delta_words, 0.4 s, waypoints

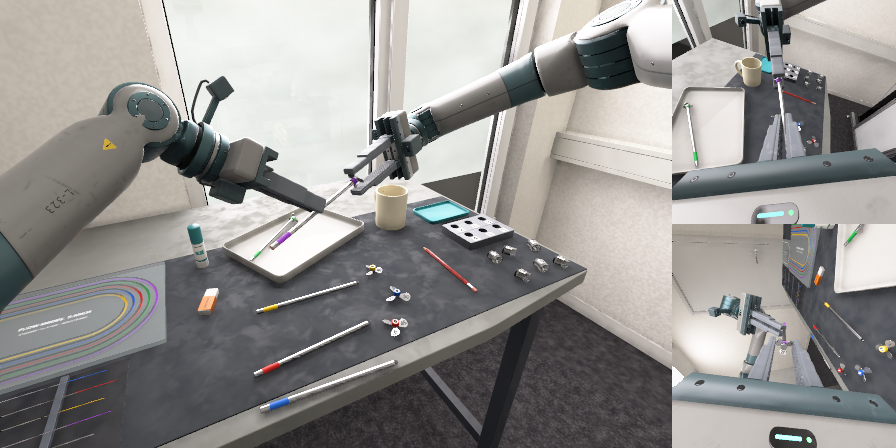R 30 206 570, -63 21 -74, 29 96 3, 31. L -41 217 492, 69 58 43, 67 -31 -67, 7. Camera 409, -1 46 89, 100 3 0

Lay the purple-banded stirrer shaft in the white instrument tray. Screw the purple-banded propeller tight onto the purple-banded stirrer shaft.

R left 1 up 1 tipleft 1 open 17 L right 0 tipaway 0 close 7
